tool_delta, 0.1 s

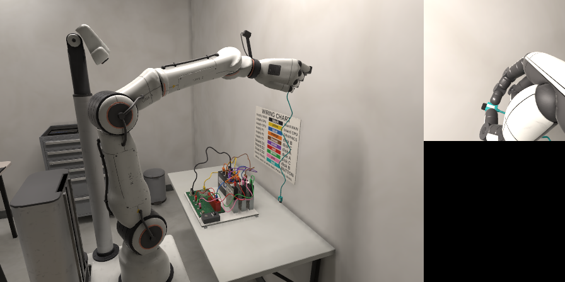R 317 53 1017, 59 25 77, 79 1 -61, 1, tips 28 50 154, 29 80 156, 9 64 89, -15 61 79, -31 60 72. Base. Camera 814, 0 29 96, 100 1 0

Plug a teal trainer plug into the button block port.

R490501500512498497499t503517492i501484490m500500500r500500500l501500500 B500500500
